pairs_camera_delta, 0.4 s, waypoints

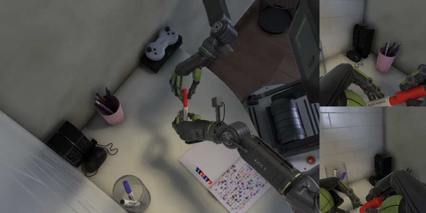R 86 -35 1142, -4 92 39, -99 2 -16, 9, tips 14 40 125, 22 63 127, 4 64 127, -12 73 122, -27 75 110. L 77 32 1164, -14 -35 93, 94 -33 2, 9, tips 11 -29 125, 28 -50 125, 9 -56 125, -10 -38 58, -21 -41 53. Camera 1259, -10 -39 -91

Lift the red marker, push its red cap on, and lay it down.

R: position x=+3 y=+1 z=+0 rotation rx=+1.4 ry=-1.6 rz=+3.1 grip=-9 thumb thumb_x=+0 thumb_y=+16 thumb_z=-6 index index_x=-1 index_y=-8 index_z=-2 middle middle_x=+0 middle_y=-9 middle_z=-4 | L: position x=+0 y=+0 z=+0 rotation rx=+0.0 ry=+0.1 rz=+0.4 grip=-9 thumb thumb_x=+8 thumb_y=-34 thumb_z=-13 index index_x=-9 index_y=+15 index_z=-7 middle middle_x=-4 middle_y=+17 middle_z=-9 ring ring_x=+0 ring_y=+0 ring_z=+0 little little_x=+0 little_y=+0 little_z=+1
